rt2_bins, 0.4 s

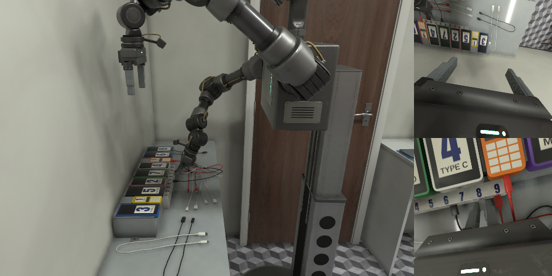R 520 -213 841, 49 4 -87, 7 -100 0, 15. L 572 183 1339, 0 0 -100, 0 100 0, 110. Base. Camera 300 1087 1502, 5 -94 -34, -100 -6 0

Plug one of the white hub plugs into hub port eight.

0 135 129 128 128 128 128 255 128 128 128 128 128 128 0 128 128 128
